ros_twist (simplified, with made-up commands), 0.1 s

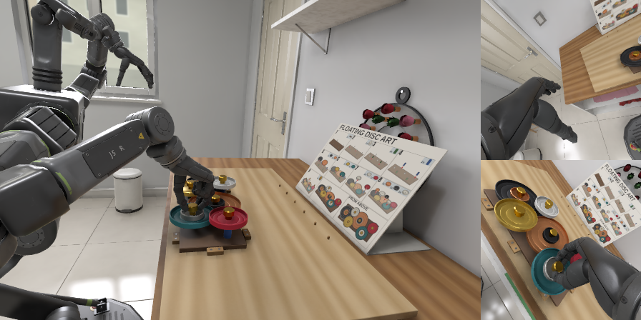R 336 -333 88, 0 0 -100, 98 19 0, 21, tips 16 29 124, 24 66 126, 6 64 126, -10 43 56, -22 42 51. L 279 248 348, 0 0 -100, -100 0 0, 96, tips 15 12 123, 21 -106 124, 4 -106 125, -13 -107 122, -28 -104 102. Base. Camera 158 -883 372, 46 84 -27, 89 -46 7

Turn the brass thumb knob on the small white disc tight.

right_twist: {linear: {x: -0.001, y: -0.003, z: 0.006}, angular: {x: 0.02, y: -0.04, z: 1.48}}
right_gripper: {position: 0.024}
right_thumb: {thumb_x: 0.005, thumb_y: -0.022, thumb_z: 0.004}
right_index: {index_x: 0.004, index_y: 0.025, index_z: 0.005}
right_middle: {middle_x: 0.000, middle_y: 0.000, middle_z: 0.000}
right_ring: {ring_x: 0.000, ring_y: 0.000, ring_z: 0.000}
right_little: {little_x: 0.000, little_y: 0.000, little_z: 0.000}
left_twist: {linear: {x: 0.000, y: 0.000, z: 0.000}, angular: {x: 0.00, y: 0.00, z: 0.00}}
left_gripper: {position: 0.096}
left_thumb: {thumb_x: 0.000, thumb_y: 0.000, thumb_z: 0.000}
left_index: {index_x: 0.000, index_y: 0.000, index_z: 0.000}
left_middle: {middle_x: 0.000, middle_y: 0.000, middle_z: 0.000}
left_ring: {ring_x: 0.000, ring_y: 0.000, ring_z: 0.000}
left_little: {little_x: 0.000, little_y: 0.000, little_z: 0.000}
cmd_vel: {linear: {x: 0.000, y: 0.000}, angular: {z: 0.00}}
